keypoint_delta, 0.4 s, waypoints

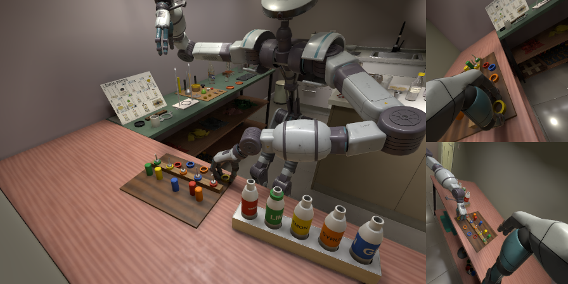R -229 161 1161, 0 100 0, -11 0 -99, 119, tips 21 -14 152, 30 130 154, 6 130 155. L 30 647 762, 0 100 0, 91 0 -43, 33, tips 21 -30 154, 34 -84 155, 9 -84 155. Base. Camera 677, -2 52 85, 100 4 0

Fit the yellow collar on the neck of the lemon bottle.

R500500500t500500500i500500500 L500489499487501507517501493t502486497i499507497m500505498 B500500500
